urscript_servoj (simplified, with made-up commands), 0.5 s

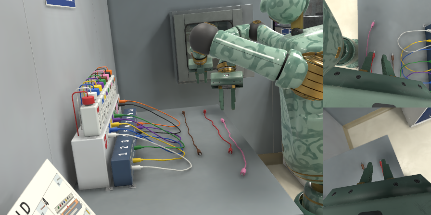R joints 142 64 -132 104 -141 117 -102, 500 -485 171, 6 -50 -86, -99 -12 0, 26. L joints 126 -3 -100 105 -107 129 -30, 342 20 171, -2 50 -87, 100 5 0, 26. Torso joints 235. Base. Camera 246 1250 504, 25 -93 -25, -97 -24 -9
right: servoj([2.4794, 1.1129, -2.2960, 1.8150, -2.4682, 2.0378, -1.7853])
right: rq_move(194)
left: servoj([2.2050, -0.0571, -1.7466, 1.8355, -1.8738, 2.2444, -0.5291])
left: rq_move(194)
set_torso([0.235])
set_base([0.000, 0.000, 0.0000])

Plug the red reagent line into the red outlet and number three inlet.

right: servoj([2.4349, 1.1208, -2.2905, 1.8238, -2.4752, 2.0028, -1.7446])
left: servoj([2.1650, -0.0644, -1.7674, 1.8439, -1.8930, 2.2155, -0.4936])
set_base([0.000, 0.000, -0.0002])
